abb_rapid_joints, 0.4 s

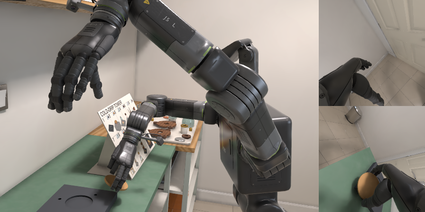R joints 95 32 -88 111 73 -50 -14, 478 19 76, 39 1 -92, -1 100 1, 81, tips 15 -1 125, 24 94 125, 6 95 125, -10 41 59, -21 41 54. L joints 151 40 -112 50 75 -108 54, 519 482 467, 0 0 -100, -47 -88 0, 96, tips 15 12 123, 21 -106 124, 4 -106 125, -13 -107 122, -28 -104 102. Torso joints 199. Base. Camera 404 1067 597, -5 -97 -23, -100 4 6
T_ROB_R: MoveAbsJ [94.7,32.2,-88.2,111.3,73.1,-49.9,-14.1], vmax, fine, tool0;
T_ROB_R: g_MoveTo 80.8;
T_ROB_R: Set_thumb [14.7,-1.2,124.5];
T_ROB_R: Set_index [23.6,94.5,125.2];
T_ROB_R: Set_middle [6.5,94.7,125.4];
T_ROB_R: Set_ring [-9.6,41.2,58.7];
T_ROB_R: Set_little [-21.4,40.5,53.5];
T_ROB_L: MoveAbsJ [151.2,39.8,-111.9,50.2,75.5,-108.1,54.1], vmax, fine, tool0;
T_ROB_L: g_MoveTo 96.0;
T_ROB_L: Set_thumb [15.1,12.0,123.1];
T_ROB_L: Set_index [21.1,-105.7,124.2];
T_ROB_L: Set_middle [4.0,-106.2,125.3];
T_ROB_L: Set_ring [-12.5,-106.9,121.6];
T_ROB_L: Set_little [-28.1,-104.4,102.2];
Set_torso [199.2];
Set_base [0.0,0.0,0.0];

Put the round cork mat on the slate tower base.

T_ROB_R: MoveAbsJ [95.1,21.8,-85.0,91.2,82.2,-53.9,-10.7], vmax, fine, tool0;
T_ROB_R: g_MoveTo 66.2;
T_ROB_R: Set_thumb [14.9,6.8,125.4];
T_ROB_R: Set_index [23.8,90.6,126.4];
T_ROB_R: Set_middle [6.5,91.7,125.4];
T_ROB_R: Set_ring [-10.6,42.0,57.8];
T_ROB_R: Set_little [-21.4,41.4,51.6];
T_ROB_L: MoveAbsJ [151.2,39.9,-111.9,50.3,75.5,-108.2,54.1], vmax, fine, tool0;
Set_base [0.1,0.1,0.0];
